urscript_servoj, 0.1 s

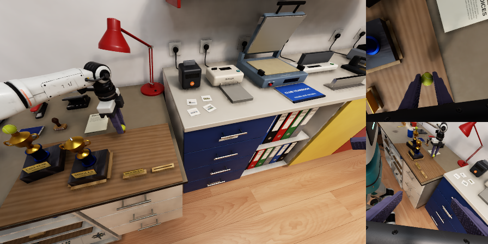R joints -24 58 71 137 -53 95 -33, 272 -277 1078, 38 67 -64, 92 -37 15, 128. L joints 86 38 -95 62 -89 81 124, 588 312 827, 1 0 -100, 99 16 1, 30. Torso joints 324. Base. Camera 152 5 1298, 72 5 -69, 7 -100 0
servoj([-0.4105, 1.0105, 1.2472, 2.3912, -0.9318, 1.6623, -0.5721]) # right
rq_move(0) # right
servoj([1.5024, 0.6588, -1.6652, 1.0824, -1.5606, 1.4174, 2.1583]) # left
rq_move(195) # left
set_torso([0.324])
set_base([0.000, 0.000, 0.0000])

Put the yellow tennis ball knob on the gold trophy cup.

servoj([-0.4104, 1.0102, 1.2483, 2.3918, -0.9316, 1.6628, -0.5713]) # right
servoj([1.5733, 0.7705, -1.6515, 1.2446, -1.5459, 1.4972, 2.3190]) # left
rq_move(255) # left
